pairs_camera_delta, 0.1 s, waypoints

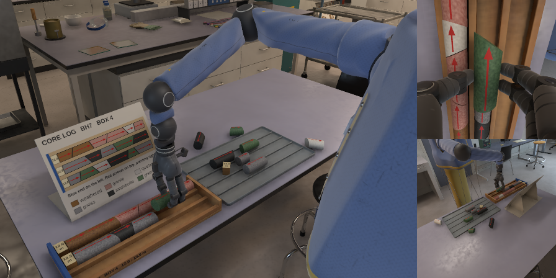R -132 191 1185, 0 86 51, 64 39 -66, 35, tips 0 -29 176, 15 29 178, -15 29 178. Base. Camera 857, 0 -86 -51

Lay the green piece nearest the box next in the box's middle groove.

position x=-2 y=+17 z=+11 rotation rx=+0.0 ry=-0.6 rz=-0.2 grip=-15 thumb thumb_x=+0 thumb_y=+28 thumb_z=-11 index index_x=+0 index_y=-24 index_z=-8 middle middle_x=+0 middle_y=-24 middle_z=-8 | base forward=+0 left=+0 turn_left=-0.1
